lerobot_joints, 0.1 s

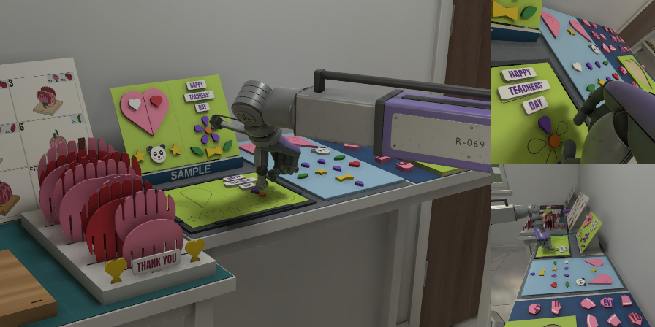R joints -8 89 131 -37 -87 89, 690 -20 19, 0 0 -100, 18 -98 0, 7, tips 18 29 105, 18 66 105, 7 34 82, -8 30 74, -18 32 65. Torso joints 546. Base. Camera -221 1232 601, 58 -75 -33, -78 -62 2
{"j1.pos": -8.0, "j2.pos": 88.5, "j3.pos": 131.0, "j4.pos": -36.9, "j5.pos": -87.4, "j6.pos": 89.0, "grip.pos": 7, "thumb_x.pos": 17.8, "thumb_y.pos": 28.6, "thumb_z.pos": 104.9, "index_x.pos": 18.0, "index_y.pos": 65.8, "index_z.pos": 104.8, "middle_x.pos": 6.6, "middle_y.pos": 34.5, "middle_z.pos": 81.6, "ring_x.pos": -8.5, "ring_y.pos": 30.4, "ring_z.pos": 73.9, "little_x.pos": -18.0, "little_y.pos": 31.7, "little_z.pos": 65.3, "t1.pos": 546.2, "forward.pos": 0.0, "left.pos": 0.0, "turn_left.pos": 0.0}

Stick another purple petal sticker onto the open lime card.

{"j1.pos": -5.1, "j2.pos": 88.7, "j3.pos": 117.8, "j4.pos": -36.9, "j5.pos": -89.5, "j6.pos": 91.5, "grip.pos": 9, "thumb_x.pos": 17.8, "thumb_y.pos": 27.7, "thumb_z.pos": 103.7, "index_x.pos": 17.9, "index_y.pos": 66.7, "index_z.pos": 104.9, "middle_x.pos": 6.6, "middle_y.pos": 35.0, "middle_z.pos": 84.8, "ring_x.pos": -8.5, "ring_y.pos": 31.4, "ring_z.pos": 76.3, "little_x.pos": -18.0, "little_y.pos": 32.5, "little_z.pos": 66.9, "t1.pos": 546.2, "forward.pos": 0.1, "left.pos": 0.2, "turn_left.pos": 0.0}
